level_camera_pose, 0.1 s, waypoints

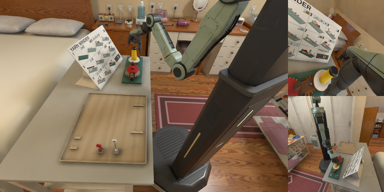R -48 462 981, -8 99 9, -68 -12 72, 82, tips 20 -12 147, 20 124 149, 8 52 90, -13 48 79. Base. Camera 630, 4 70 71, 100 -5 0
R488615495492599509432488572082t500500500i500500500m500500500r500500500 B500500500

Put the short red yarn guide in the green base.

R488615493492599509432488572068t500510502i500492502m500500499
